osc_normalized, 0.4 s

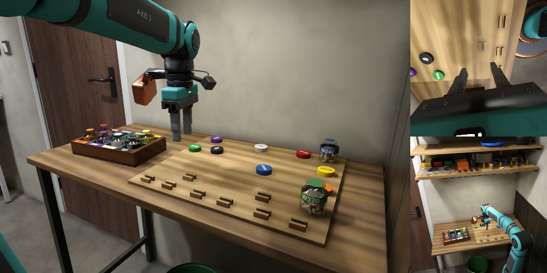R 482 57 128, 0 1 -100, -100 -10 0, 52. Camera -64 -295 331, 84 44 -31, 46 -89 -2

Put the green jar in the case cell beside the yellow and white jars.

[-0.058, -0.597, 0.001, 0.000, 0.000, 0.000, 0.05]
